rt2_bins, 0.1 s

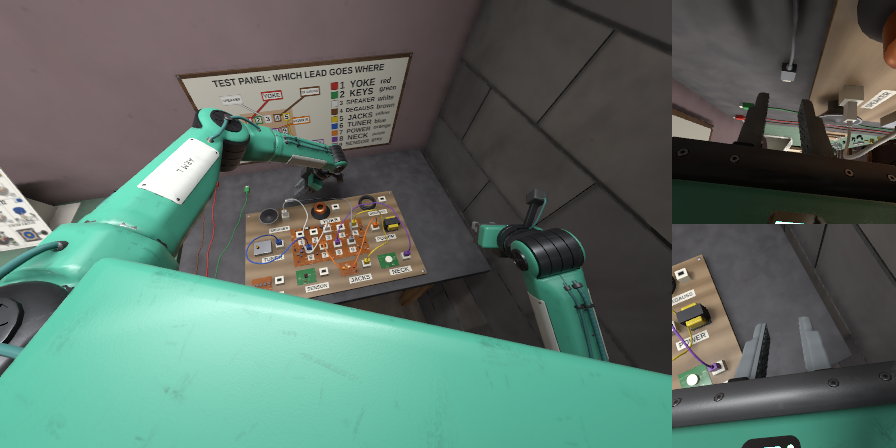R 499 -304 239, 70 0 -71, 10 -99 10, 30. L 657 272 69, -15 67 -73, -98 -22 0, 30. Base. Camera 123 13 736, 52 11 -85, 20 -98 0

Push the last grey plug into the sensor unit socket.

0 128 128 128 128 128 128 186 127 130 125 128 128 128 186 128 128 128
